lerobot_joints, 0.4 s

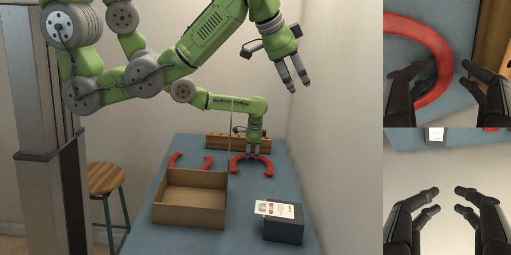R joints 6 11 87 41 73 -137 -32, 630 -171 487, 50 29 -82, -8 95 29, 25, tips 18 -21 146, 18 21 147, -18 21 147, -18 -21 147. L joints 14 23 20 39 8 -92 -76, 577 407 34, 1 34 -94, 4 94 34, 47, tips 18 32 147, 18 -32 147, -18 -32 146, -18 32 147. Torso joints 813. Base. Camera 481 -1043 670, -11 93 -35, 99 13 3
{"right_j1.pos": 6.3, "right_j2.pos": 10.5, "right_j3.pos": 86.8, "right_j4.pos": 40.9, "right_j5.pos": 72.9, "right_j6.pos": -137.2, "right_j7.pos": -32.5, "right_grip.pos": 20, "right_thumb_x.pos": 18.4, "right_thumb_y.pos": -20.8, "right_thumb_z.pos": 146.2, "right_index_x.pos": 18.4, "right_index_y.pos": 20.5, "right_index_z.pos": 146.6, "right_middle_x.pos": -18.4, "right_middle_y.pos": 20.5, "right_middle_z.pos": 146.6, "right_ring_x.pos": -18.4, "right_ring_y.pos": -20.5, "right_ring_z.pos": 146.6, "left_j1.pos": 14.1, "left_j2.pos": 23.3, "left_j3.pos": 19.9, "left_j4.pos": 39.4, "left_j5.pos": 8.0, "left_j6.pos": -92.3, "left_j7.pos": -75.7, "left_grip.pos": 38, "left_thumb_x.pos": 18.4, "left_thumb_y.pos": 31.9, "left_thumb_z.pos": 146.5, "left_index_x.pos": 18.4, "left_index_y.pos": -31.6, "left_index_z.pos": 146.6, "left_middle_x.pos": -18.4, "left_middle_y.pos": -31.8, "left_middle_z.pos": 146.4, "left_ring_x.pos": -18.4, "left_ring_y.pos": 31.8, "left_ring_z.pos": 146.6, "t1.pos": 813.4, "forward.pos": 0.0, "left.pos": 0.0, "turn_left.pos": 0.0}

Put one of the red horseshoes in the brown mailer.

{"right_j1.pos": 6.2, "right_j2.pos": 10.7, "right_j3.pos": 86.7, "right_j4.pos": 40.9, "right_j5.pos": 72.8, "right_j6.pos": -137.1, "right_j7.pos": -32.5, "right_grip.pos": 20, "right_thumb_x.pos": 18.4, "right_thumb_y.pos": -20.6, "right_thumb_z.pos": 146.2, "right_index_x.pos": 18.4, "right_index_y.pos": 20.8, "right_index_z.pos": 146.7, "right_middle_x.pos": -18.4, "right_middle_y.pos": 20.8, "right_middle_z.pos": 146.7, "right_ring_x.pos": -18.4, "right_ring_y.pos": -20.8, "right_ring_z.pos": 146.7, "left_j1.pos": 14.1, "left_j2.pos": 26.2, "left_j3.pos": 16.6, "left_j4.pos": 36.4, "left_j5.pos": 6.0, "left_j6.pos": -88.3, "left_j7.pos": -75.6, "left_grip.pos": 27, "left_thumb_x.pos": 18.4, "left_thumb_y.pos": 24.2, "left_thumb_z.pos": 146.5, "left_index_x.pos": 18.4, "left_index_y.pos": -24.4, "left_index_z.pos": 146.6, "left_middle_x.pos": -18.4, "left_middle_y.pos": -24.6, "left_middle_z.pos": 146.4, "left_ring_x.pos": -18.4, "left_ring_y.pos": 24.5, "left_ring_z.pos": 146.6, "t1.pos": 813.3, "forward.pos": 0.0, "left.pos": 0.0, "turn_left.pos": 0.0}
